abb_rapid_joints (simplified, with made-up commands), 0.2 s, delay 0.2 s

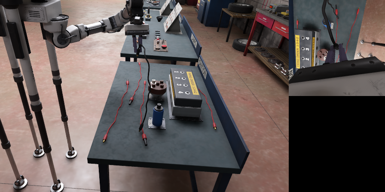R joints -44 93 59 109 -105 -97 0, 684 -130 1124, 11 -33 -94, -94 -34 1, 13. Torso joints 641. Base. Camera 732 -1163 1502, 0 85 -53, 100 4 6
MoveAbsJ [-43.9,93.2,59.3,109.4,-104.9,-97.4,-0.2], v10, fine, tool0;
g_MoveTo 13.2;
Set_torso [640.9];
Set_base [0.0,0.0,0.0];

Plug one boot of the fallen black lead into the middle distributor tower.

MoveAbsJ [-50.4,86.6,63.4,109.7,-98.4,-96.0,4.4], v300, fine, tool0;
g_MoveTo 0.2;
Set_base [-0.1,0.0,0.0];
